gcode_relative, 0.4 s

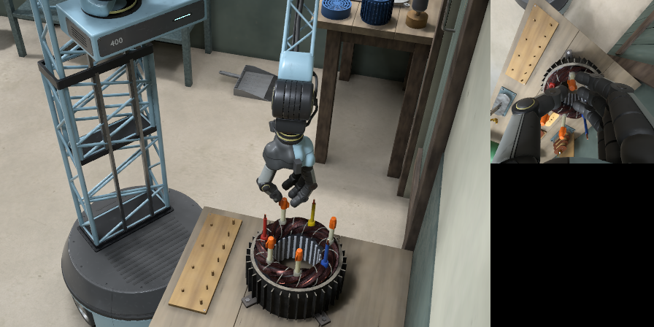R 707 68 1051, 0 -1 -100, 36 93 -1, 16, tips 0 -20 175, 30 14 176, 0 19 179, -30 13 176. Base. Camera 1483 -677 2140, -57 46 -68, 62 78 1

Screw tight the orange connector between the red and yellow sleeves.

G91 G1 X-28.3 Y-8.6 Z68.8 A0.4 B-6.2 C0.0 S31.2
M100 (thumb) 0.0 -7.7 0.1
M100 (index) 0.0 11.0 1.3
M100 (middle) 0.0 6.6 -0.8
M100 (ring) 0.0 10.9 1.3
